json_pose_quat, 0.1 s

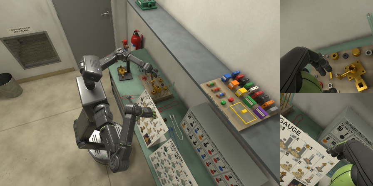R 304 -315 1205, -1 0 -100, 100 1 -1, 96, tips 15 -12 123, 21 106 124, 4 106 125, -13 107 122, -28 104 102. L 593 90 1085, 0 0 -100, -90 -44 0, 32, tips 15 -23 124, 24 -71 125, 6 -70 125, -10 -40 66, -21 -39 60. Base. Camera 46 -726 2114, 27 54 -80, 92 -40 4
{"right": {"position": [0.304, -0.315, 1.205], "rotation": [0.001, -0.705, -0.709, 0.003], "gripper": 0.096, "thumb": [0.015, -0.012, 0.123], "index": [0.021, 0.106, 0.124], "middle": [0.004, 0.106, 0.125], "ring": [-0.013, 0.107, 0.122], "little": [-0.028, 0.104, 0.102]}, "left": {"position": [0.593, 0.090, 1.085], "rotation": [0.000, 0.848, -0.529, 0.001], "gripper": 0.032, "thumb": [0.015, -0.023, 0.124], "index": [0.024, -0.071, 0.125], "middle": [0.006, -0.070, 0.125], "ring": [-0.010, -0.040, 0.066], "little": [-0.021, -0.039, 0.060]}, "base": [0.000, 0.000, 0.000]}

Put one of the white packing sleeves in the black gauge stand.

{"right": {"position": [0.305, -0.316, 1.205]}, "left": {"position": [0.598, 0.113, 1.054], "rotation": [0.001, 0.888, -0.459, -0.002], "index": [0.024, -0.070, 0.126], "middle": [0.006, -0.071, 0.125], "ring": [-0.009, -0.040, 0.066]}}
